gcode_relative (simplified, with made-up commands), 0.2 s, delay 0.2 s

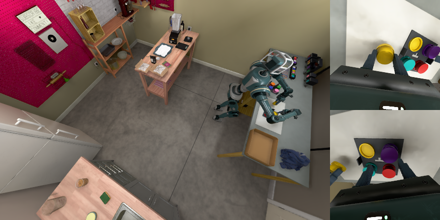R 416 -311 93, -10 19 -98, -13 -98 -17, 69. L 432 -102 79, 10 -23 -97, -18 -96 21, 45. Base. Camera -783 -1209 1476, -15 39 -91, 96 28 -4

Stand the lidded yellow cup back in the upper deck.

T1 G91 G1 X-4.0 Y11.6 Z5.3 A6.2 B3.5 C-0.2 S69.0
T2 G91 G1 X-5.7 Y-0.1 Z8.7 A-7.3 B-3.7 C0.2 S38.9
